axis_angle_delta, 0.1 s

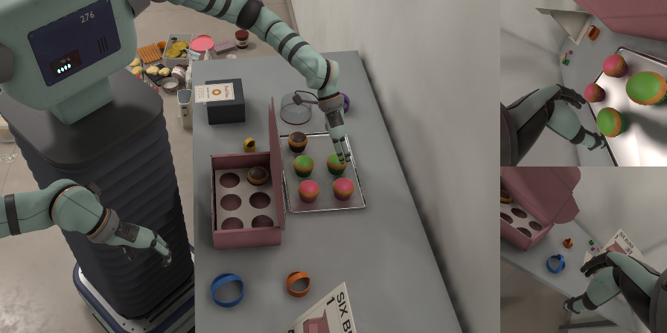R 437 -148 1011, 6 4 -100, 80 60 7, 55, tips 13 5 105, 18 73 106, 3 73 106. L 471 426 910, 14 22 -97, -83 56 1, 65, tips 13 0 105, 18 -78 105, 3 -78 105. Base. Camera 969 -377 1880, -48 46 -75, 71 71 -2

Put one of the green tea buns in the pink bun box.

right position: -0.1 0.0 0.0; gripper: 5.5; thumb: 0.0 0.0 0.0; index: 0.0 0.0 0.0; middle: 0.0 0.0 0.0
left position: 0.4 -0.1 -0.7; rotation: -0.28 -0.65 0.71 0.7; gripper: 6.5; thumb: 0.0 0.0 0.0; index: 0.0 0.1 0.0; middle: 0.0 0.0 0.0
base: 0.0 0.0 0.0
